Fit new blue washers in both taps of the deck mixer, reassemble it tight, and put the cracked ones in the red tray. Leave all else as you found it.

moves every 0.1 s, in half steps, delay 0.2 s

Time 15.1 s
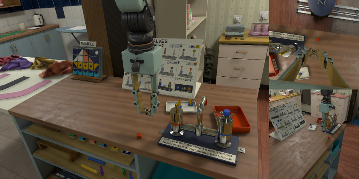C527 R498613418500600499411501545044e470428369

R501548499
R501528499
R501518501
R500508500
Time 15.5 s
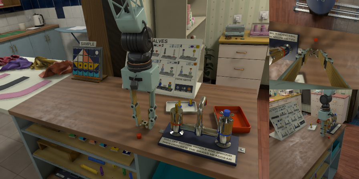C527 R497626419499600500411500545044e474435374

hold
hold
R500502500500500500519
hold
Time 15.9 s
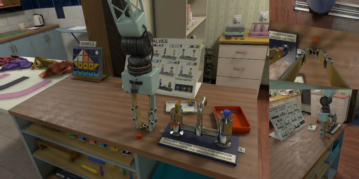C527 R497628419500600500411500545044e474436375

hold
hold
hold
hold
